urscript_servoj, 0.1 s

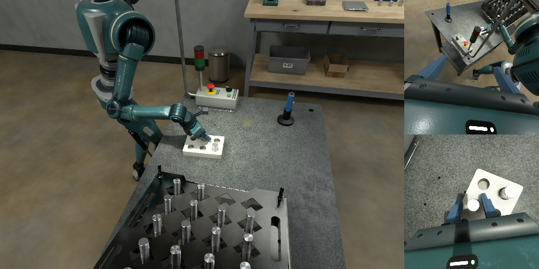R joints -34 5 68 115 -123 79 -46, 160 -542 50, 55 -9 -83, -16 -99 0, 42. L joints 86 35 -49 88 -55 92 -31, 440 71 488, -20 -77 -61, -98 16 12, 110. Torso joints 439. Base. Camera -307 -1220 827, 40 61 -68, 81 -59 -5
servoj([-0.5853, 0.0816, 1.1836, 2.0058, -2.1390, 1.3738, -0.7957]) # right
rq_move(157) # right
servoj([1.5013, 0.6150, -0.8492, 1.5305, -0.9664, 1.6021, -0.5440]) # left
rq_move(0) # left
set_torso([0.439])
set_base([0.000, 0.000, 0.0000])

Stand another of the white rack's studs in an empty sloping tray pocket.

servoj([-0.5856, 0.0880, 1.1827, 2.0027, -2.1377, 1.3815, -0.7886]) # right
rq_move(250) # right
set_base([0.000, 0.000, -0.0001])
